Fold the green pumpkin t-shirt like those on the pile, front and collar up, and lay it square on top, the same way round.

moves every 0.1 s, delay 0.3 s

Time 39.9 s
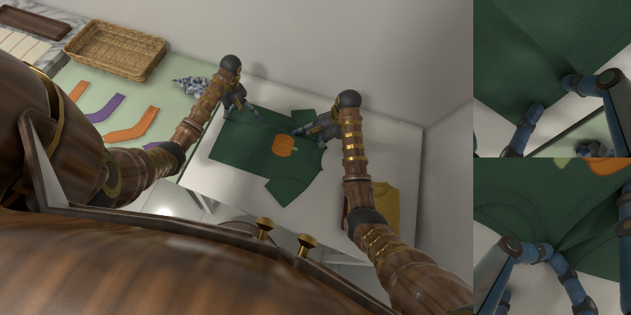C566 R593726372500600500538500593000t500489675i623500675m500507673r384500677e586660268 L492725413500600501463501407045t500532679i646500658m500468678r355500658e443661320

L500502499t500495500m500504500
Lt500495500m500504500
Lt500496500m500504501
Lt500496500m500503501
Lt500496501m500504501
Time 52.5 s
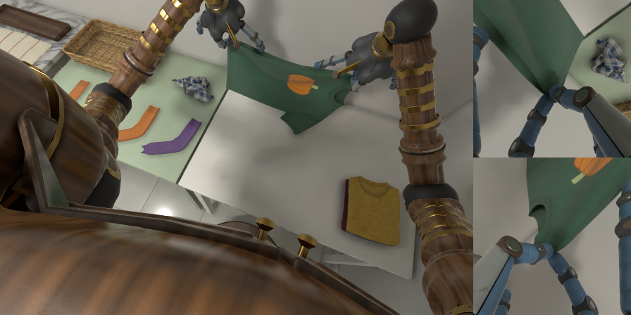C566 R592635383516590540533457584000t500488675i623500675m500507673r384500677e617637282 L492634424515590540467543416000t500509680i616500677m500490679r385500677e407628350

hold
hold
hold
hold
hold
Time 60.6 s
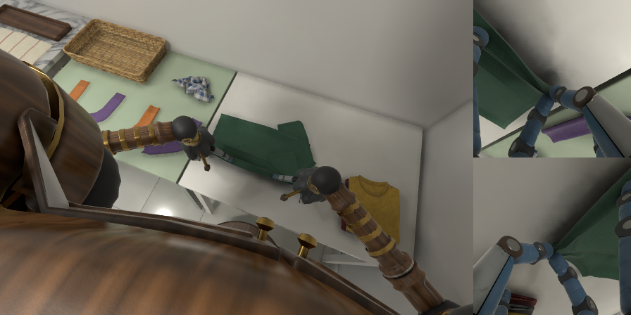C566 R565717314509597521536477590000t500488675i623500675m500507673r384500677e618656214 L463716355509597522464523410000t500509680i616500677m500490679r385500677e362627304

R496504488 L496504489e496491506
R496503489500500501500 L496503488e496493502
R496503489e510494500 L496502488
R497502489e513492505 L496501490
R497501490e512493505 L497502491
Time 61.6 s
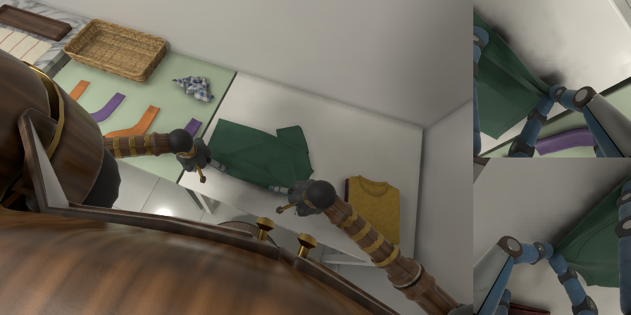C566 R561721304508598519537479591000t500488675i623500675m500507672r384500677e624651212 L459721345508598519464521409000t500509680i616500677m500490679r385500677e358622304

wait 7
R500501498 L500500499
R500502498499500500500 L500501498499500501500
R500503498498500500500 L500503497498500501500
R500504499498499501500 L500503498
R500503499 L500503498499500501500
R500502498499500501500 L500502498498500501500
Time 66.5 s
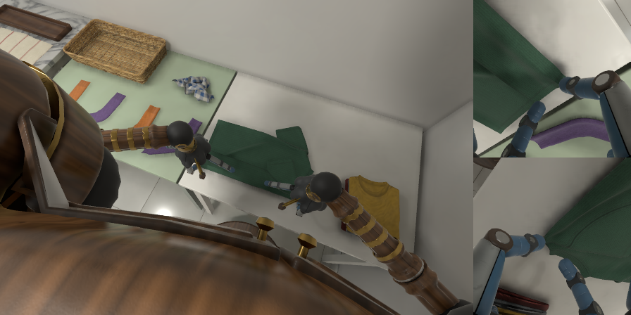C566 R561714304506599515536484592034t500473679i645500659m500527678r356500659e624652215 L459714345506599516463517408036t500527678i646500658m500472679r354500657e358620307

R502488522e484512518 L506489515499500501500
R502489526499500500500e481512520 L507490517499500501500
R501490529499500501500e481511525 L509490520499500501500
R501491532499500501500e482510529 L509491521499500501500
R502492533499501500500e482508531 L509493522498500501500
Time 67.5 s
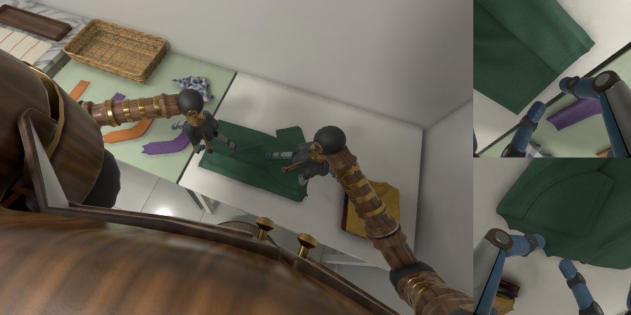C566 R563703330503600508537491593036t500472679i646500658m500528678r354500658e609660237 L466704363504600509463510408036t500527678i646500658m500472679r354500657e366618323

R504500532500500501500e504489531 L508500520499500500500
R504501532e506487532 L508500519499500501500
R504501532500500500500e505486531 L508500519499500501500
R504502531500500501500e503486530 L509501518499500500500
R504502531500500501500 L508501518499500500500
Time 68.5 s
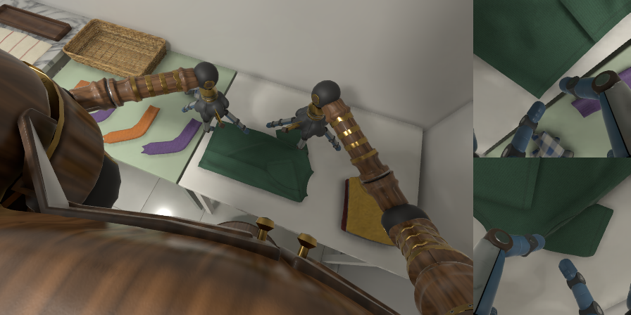C566 R565704364501600502537498593036t500472679i646500658m500528678r354500658e608650270 L474705384501600503463504407036t500527678i646500658m500472679r354500657e380619339

R504504521501500500500 L506503512
R503504519500500500500 L505503510500500500500
R503503517e498487518 L504502509
R503503513 L504502508500500500500
R503501507 L503501504
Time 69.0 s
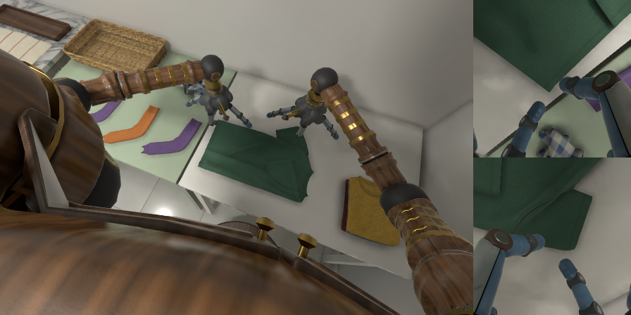C566 R567707379501600500537500593036t500472679i646500658m500528678r354500658e606644282 L478707393501600501463501407036t500527678i646500658m500472679r354500657e386618344

hold
L500498498500500500500
hold
R500499499 L500499499
Rt500503500m500498500 Lt500498501m500503500
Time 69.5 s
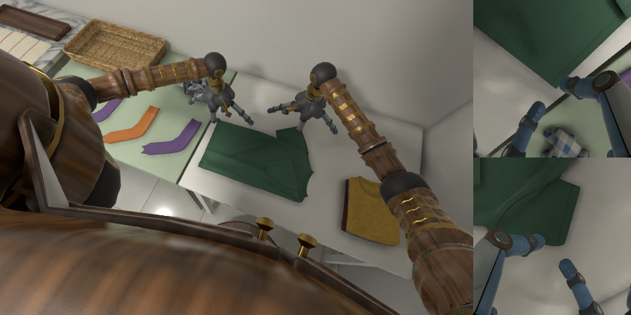C566 R568709385501600500537500593036t500472679i646500658m500528678r354500658e605640287 L479708396500600501463501407036t500527678i646500658m500472679r354500657e389618346

R500500499500497500500t500505500m500496500 L501500499500503500500t500496501m500506500
R501500499500494500500t500505500m500496500 L501499499500506500500t500495500
R501499499500493501500t500504500m500495500 L501499499500507501500t500498499m500502499
R501499499500492501500t500502499m500497499 L501499499500508501500t500493497i497500502m500509496r503500503
R501499499500490500500t500509496i496500503m500488494r504500504 L501499499500510500500t500498500i501500500m500502500r499500500
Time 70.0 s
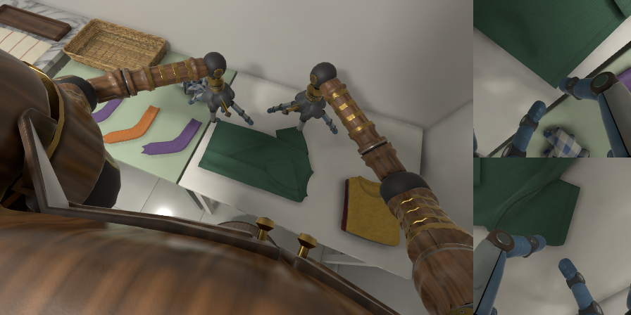C566 R568709385501600500536500593031t500475679i646500658m500526679r354500658e606640287 L479708396501600500461501408031t500526679i646500658m500474679r354500657e389618346

R500499499500489500500t500502499i499500500m500498499r500500501 L500499499500511500500t500497498i499500501m500506497r501500501
R500499499500489500500t500505498i497500503m500492497r504500503 L500500499501511500500t500492496i495500504m500513493r505500504e502492507
R500500498500488500500t500508496i494500505m500488494r505500504 L501500499501512500500t500501501i501500499m500498501r499500499
R501500499500486500500t500496502i502500498m500504503r497500497 L501499499500513500500
R501500499500486500500r497500497 L501500499499514500500r495500496
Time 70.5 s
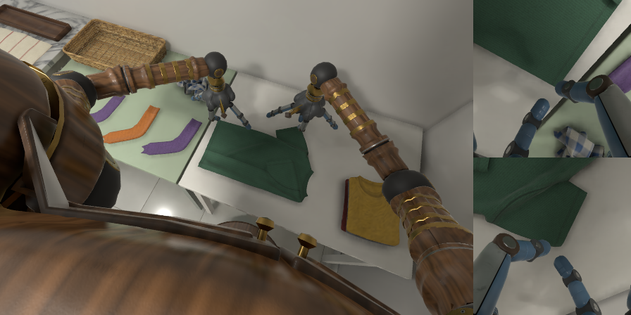C566 R568709385500600500521500598014t500483677i643500660m500517676r355500659e607639288 L479709396500600500448500415019t500520678i645500658m500481678r354500657e389616348

R501500499500485500500e504492505 L501500500500515500500r495500496
R500501499500484500500r497500497 L501500499500516500500r497500497
R501501500500484500500 L502501499500516500500
R500501499500484501500 L502502499500517500500r498500498
R500501499500483501500 L501501499500517500500r497500497
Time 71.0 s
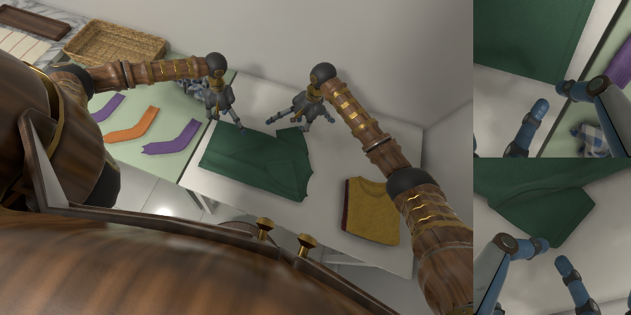C566 R568709385500600500493500600020t500480678i645500658m500519678r362500665e609637289 L479709397500600500426500433021t500520678i646500658m500480678r356500659e389612351

R501502499500483500500 L501501499500517500500
R501502499500483500500 L501502499500517500500e505492508
R500502499500482500500e504492506 L501502499500518500500
R500502499500482500500 L501502500500518500500
R501502499500482501500 L501502499500518500500
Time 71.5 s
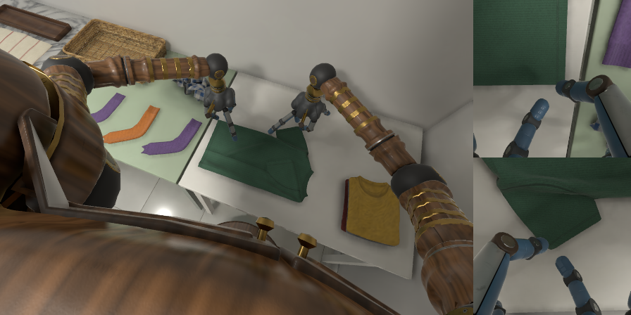C566 R568711386500600500462500592022t500479679i646500657m500521679r363500665e610634290 L480711397500600500408500460021t500521679i646500657m500480678r357500660e390608353

R500503499500482501500 L501502499500518500500
R500503499501483500500 L501503499500517500500
R500503499501484500500 L501503499500516501500
R501503500500485500500 L501503499501514500500
R500504500500489500500 L502504499501511500500e506496505
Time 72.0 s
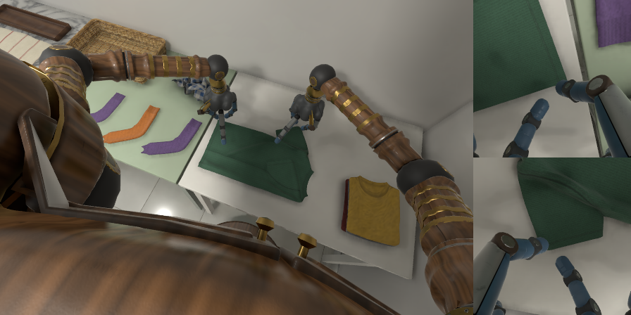C566 R568712386500600499432500574022t500479679i646500657m500521679r363500665e612631292 L480712397500600500400500494021t500521679i646500657m500480678r357500660e391604356

R500504499500492500500 L501505499500509500500
R501506499500493500500 L501505499500507500500
R501507499500493500500 L501506499500506500500
R500507499500494501500 L501507499500506500500
R500507499500495501500 L501507499500506500500
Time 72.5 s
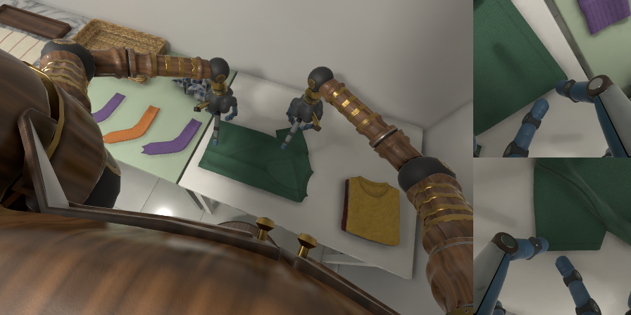C566 R567715386500600500416500555022t500479679i646500657m500521679r363500665e613630293 L481715397500600500402500519021t500521679i646500657m500480678r357500660e393602359

R500507499501495500500e499497504 L501506499500506500500
R500506499501495500500e499497504 L501506499500505500500
R501505499500495500500 L501506499501504500500
R501505498500496500500 L501505499501504500500
R501504499500497500500 L500504498500504500500
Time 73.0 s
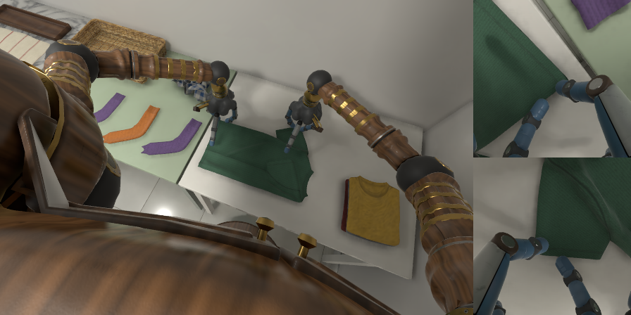C566 R567719387499600499411500546022t500479679i646500657m500521679r363500665e612630294 L481719397500600500404500529021t500521679i646500657m500480678r357500660e395603359

R500504499500497500500 L500503498500503500500
hold
hold
hold
hold
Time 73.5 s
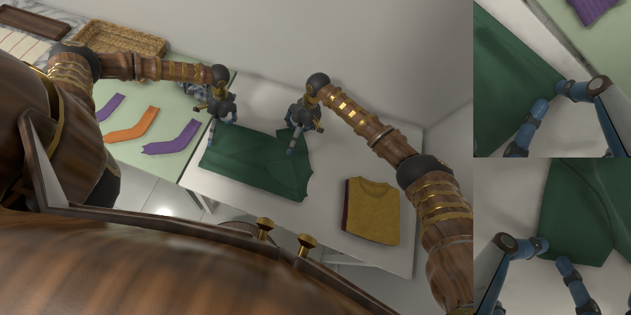C566 R568722387500600499407500538022t500479679i646500657m500521679r363500665e611629294 L481722397500600500407500537021t500521679i646500657m500480678r357500660e396604359

R501500498 L501500499
R501502498 L501502499
R500505499 L500504499
R500506499 L500503499
R500505499 L500502499
R501503498
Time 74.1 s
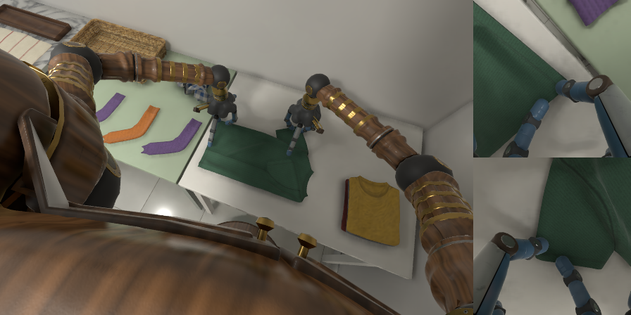C566 R568723387500600499407500537022t500479679i646500657m500521679r363500665e611630294 L481723397500600500407500537021t500521679i646500657m500480678r357500660e396604359

hold
hold
Rt500499501m499501501 L501500499
hold
L500500499
L500500499
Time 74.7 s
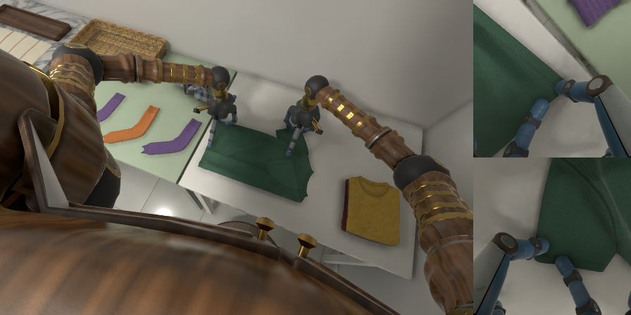C566 R568725387500600500407500537021t500480678i646500657m500520678r363500665e610630294 L481724398500600500407500537021t500521679i646500657m500480678r357500660e397605359

hold
Rt500498501 L501500499m500499501
Lt500501501
Rm499502501
hold
Rt500501501m499498501r491500492 Lt500498501m500502501r497500497
R500501499t500504500m500496500 Lt500495500m500504500
Rt500505500m500495500 L502501498t500495500m500505500
R500502499t500505500m500495500 L503501498t500494500m500506500r497500497
R500502498t500504500m500495500 L503500498t500495500m500505500
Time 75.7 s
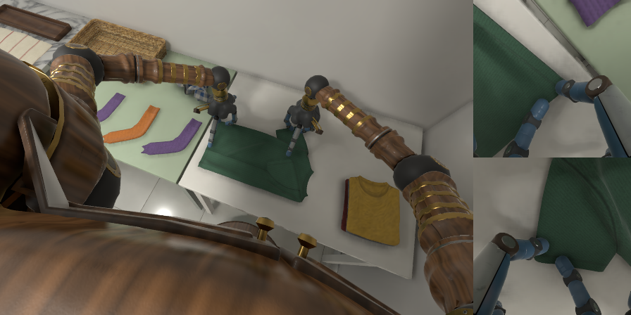C566 R568725387500600500407500537020t500480679i646500657m500520679r362500665e610630295 L481725398500600500407500537020t500520679i646500657m500480679r357500660e397605359

R500502498t500504500m500495500 L503501498t500495500m500505500
R500502498t500504500m500495500 L503501498t500495500m500505500
R499501499t500504501m500496501 L502500498t500495500m500505500
Rt500504500m500496500 L502501498t500495500m500506500
R500503498t500505497i499500501m500492496r496500496 Lt500499499m500508501
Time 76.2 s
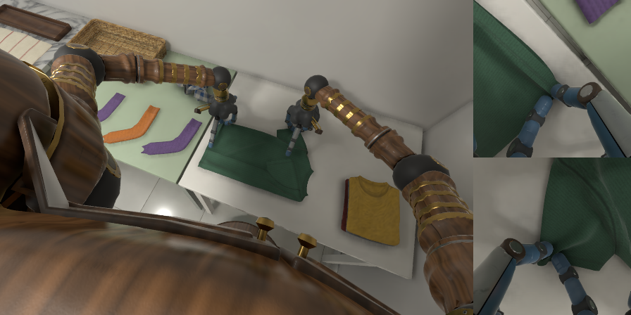C566 R567725387500600500407500537005t500488678i646500657m500512678r359500662e610630295 L482725398500600500407500537005t500511679i646500657m500487679r358500661e398606360

R500503498t500516491i496500504m500478486r499500499 L502502498t500492496i499500501m500510495
Rt500524484i493500506m500466475r503500502 L501502498t500481489i495500504m500523484r500500499
Rt500526482i492500506m500464472r506500504 Lt500472482i493500506m500532472r503500503
Ri492500506r506500504 Lt500471481i492500506m500536470r506500505
Ri492500506r503500502 Lt500475483i492500506m500534473r506500505
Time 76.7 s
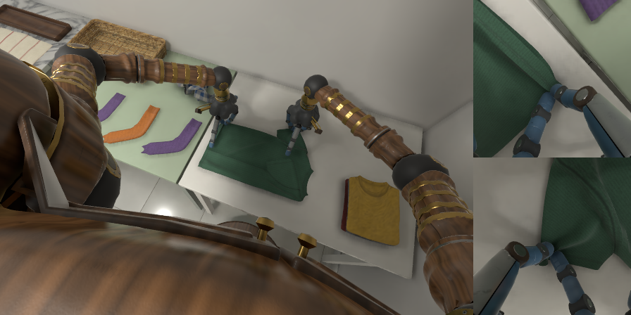C566 R567725388500600500407500537000t500490680i645500658m500509679r360500662e610630295 L483724398500600500407500537000t500510681i646500657m500494682r358500661e398606360

Ri492500505 Li492500506r507500505
Ri492500505r498500499 Li492500505
Ri492500505 Li492500505r504500503
Ri492500505 Li492500505m500535472r505500503
R500501498i491500505r499500499 Li492500505r503500502
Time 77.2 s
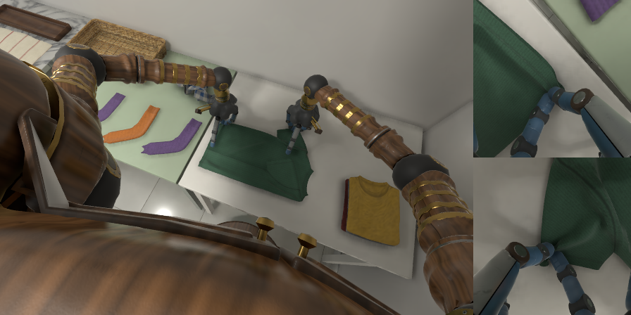C566 R567725387500600500407500538000t500490679i632500668m501509679r373500672e610630295 L483724397500600500407500537000t500505679i634500666m500494679r367500668e398606360

R500498498i492500504 L501498499i492500504
R500495498i494500503 L501497499i491500504r502500501
R500491498i496500502 L501496498r502500501
R501488497501499500500 L500495498i496500502r502500501
R500487496 L500494498r503500501
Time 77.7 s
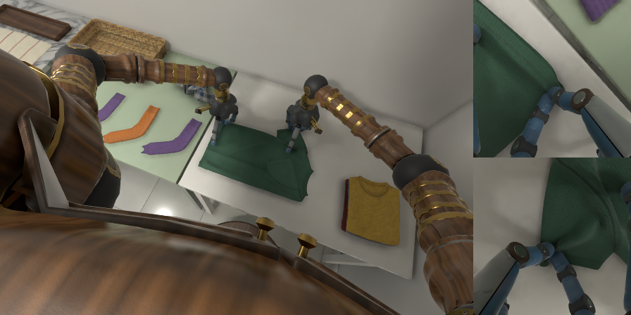C566 R567724387500600499407500537000t500490679i619500675m501509679r374500673e610630295 L483724397500600500407500537000t500506679i622500674m500493680r372500672e398606359

R499488495 L500494498
R499487496 L500494498r503500502
R500486496 L500494497r505500502
R499485494 L500494497r504500502
R498485492 L499494497
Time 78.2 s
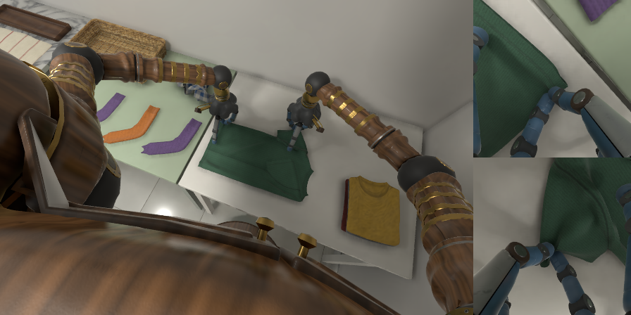C566 R566719386500600500407500537000t500490679i616500677m501509679r376500674e613629293 L483722397500600500407500537000t500506679i615500677m500493680r377500674e397605359

R497484491 L499493496t500493495i503500499m500512492r501500500
R497484489 L499493495i509500496r495500497
R496484487e507496498 L499493494t500493495i498500501m500511493r504500501
R496484486 L499493494t500489493i491500504m500517489r509500504
R496484485 L499493494t500494496i491500504m500511494r509500504
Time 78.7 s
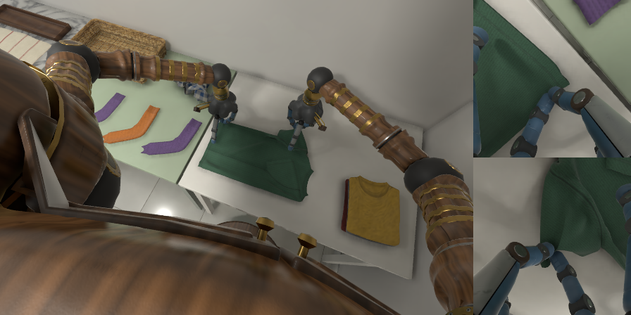C566 R565711383500600501407500537000t500490679i616500677m501509679r376500674e616629291 L482719395500600500407500537000t500506679i616500677m500492680r381500676e395603359

R494485483 L498493494t500498498i495500502m500505497r506500502
R494486481 L497494493t500498498i507500497m500504497r494500497
R494486479 L497494491i513500494r487500494
R492487477 L498494491t500497498i514500493r485500493
R492489476 L498495491i511500494r489500494
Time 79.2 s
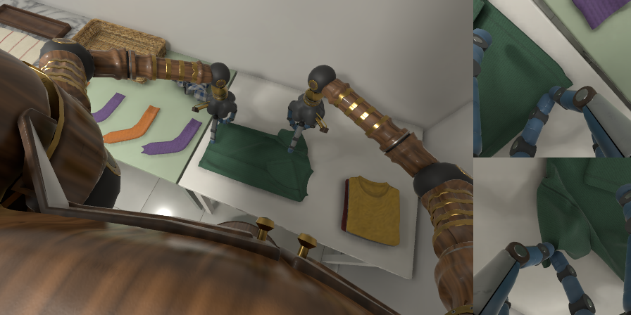C566 R563703377500600501407500537000t500490679i616500677m501509679r376500674e620628288 L482716393500600500407500537000t500507679i612500679m500492679r388500679e393601359

R491491476e504502493 L497496490t500498498i507500496r493500496
R491493475e504502492 L497496490i505500497m500504498r495500497
R491495474 L497497490
R491497473 L497498490r498500499
R491498473 L497498489i501500499
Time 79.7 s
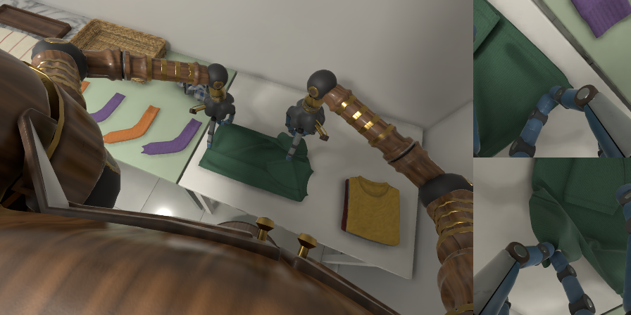C566 R558696364500600501407499537000t500490679i616500677m501509679r376500674e624630282 L480713389500600501407500537000t500508678i628500671m500492679r372500671e389600357

R491499473 L497498489m500503498
R491501474 L496499490
R491504475 L496500491e498498500
R491506475 L497501491
R492507476 L497501491
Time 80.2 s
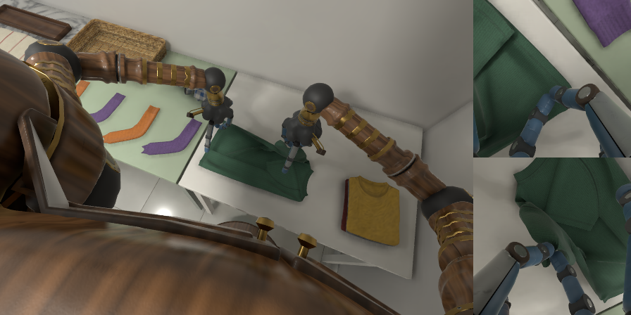C566 R553695350500600501407499537000t500490679i616500677m501509679r376500674e625635275 L478713384500600501407500537000t500508678i631500669m500492679r369500669e386600355

R493508478e500505491 L498501491
R493509479e500504491 L498502491t500498499
R493511480e499506491 L498503492
R494512482 L498503493
R495513484 L498503494
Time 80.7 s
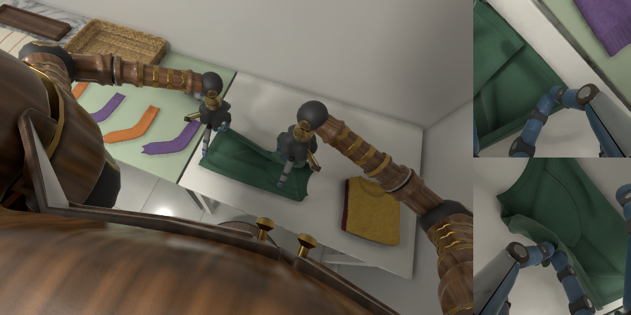C566 R548698338500600501407499537000t500490679i616500677m501509679r376500674e625639268 L476713379500600500407500537000t500508678i631500669m500492678r369500669e384600354

R496512485 L498503494
R496513487 L499504494
R496513488 L500504495
R497513490 L500503496
R498512492 L499503496
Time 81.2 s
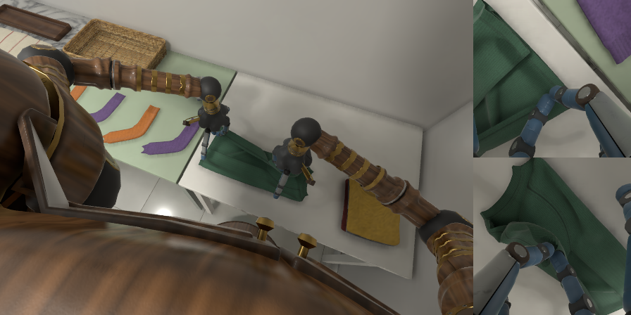C566 R545705329500600500407500537000t500490679i616500677m501509679r376500674e625642262 L474715376500600500407500537000t500508678i631500669m500492678r369500669e383601353

R499512494 L499503497
R499512495 L500503497
R499511495 L500503498
R499510496 L500503498
R500509497 L500502498
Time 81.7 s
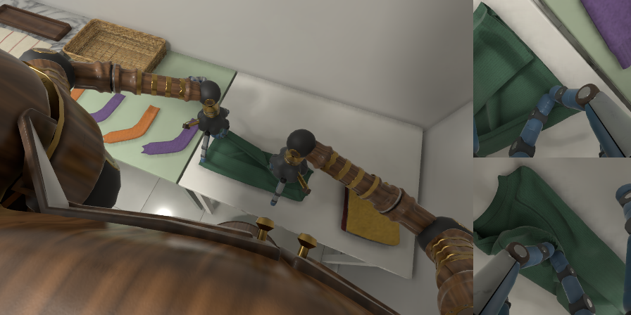C566 R543712325500600500407500537000t500490679i616500677m501509679r376500674e624645259 L474718375500600500407500537000t500508678i631500669m500492678r369500669e383602352

R500509497 L500502498
R500508498 L500502499
R500506499 L500502499
R501503499
R501501498
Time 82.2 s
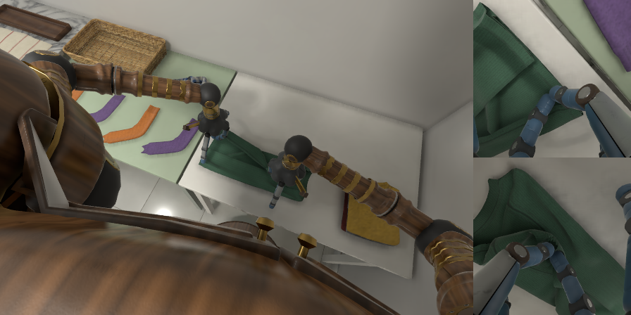C566 R542718323500600500407500537000t500490679i616500677m501509679r376500674e624646257 L474720374500600500407500537000t500508678i631500669m500492678r369500669e383604351

hold
hold
hold
hold
R500496499 L501497500t500500499i502500499m500500499r498500499
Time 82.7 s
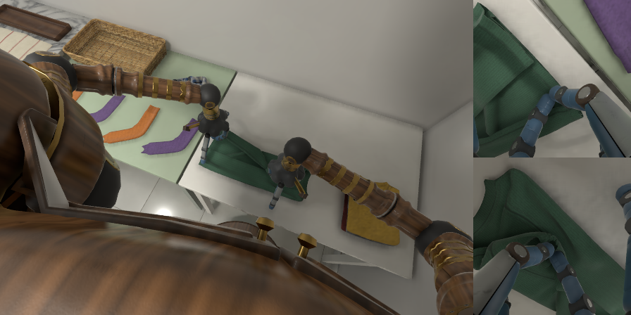C566 R542720323500600500407500537000t500490679i616500677m501509679r376500674e623646257 L474720374500600500407500537000t500508678i631500669m500492678r369500669e383604351

R500492499 L501495501t500510501i507500495m500490501r493500495
R501490500 L501494501t500521502i511500492m500478502r488500491
R502490501 L501494501t500521501i512500491m500477501r488500490
R502489501 L501494502499501500500m500485500
R501488501 L501493502i504500496
R501488502 L502493502500500500500t500501500
R502487503500501500500 L502492503t500499500i501500499m500500501
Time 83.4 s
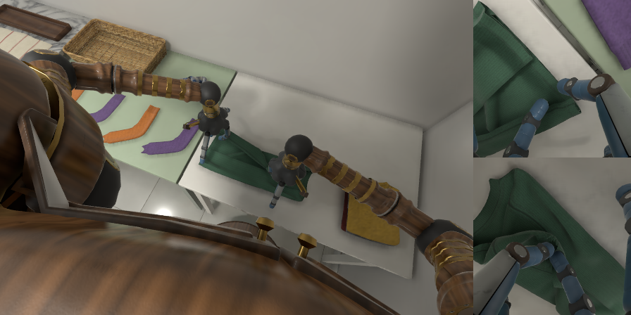C566 R542717323500600500407500537000t500490679i616500677m501509679r376500674e624645258 L474719375500600500407500537025t500524679i640500663m500479679r360500662e383603352

R503486504 L502491503m500501500
R503485505 L502491503
R504485508 L502491503
R504485509 L502490504t500499500m500501500
R506485511 L502490504
